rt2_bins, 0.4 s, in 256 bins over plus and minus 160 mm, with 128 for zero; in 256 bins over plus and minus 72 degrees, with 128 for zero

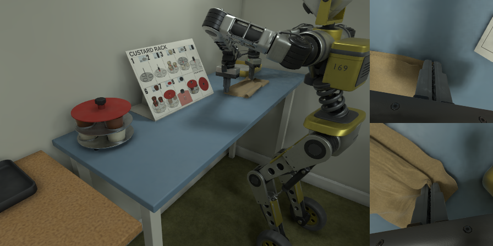R 456 -159 23, -1 0 -100, 85 -52 -1, 2. L 418 110 22, 0 0 -100, 97 23 0, 2. Base. Camera -348 1077 463, 66 -59 -46, -66 -75 0

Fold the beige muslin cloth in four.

0 128 128 128 128 128 128 216 128 128 128 128 128 128 229 128 128 128
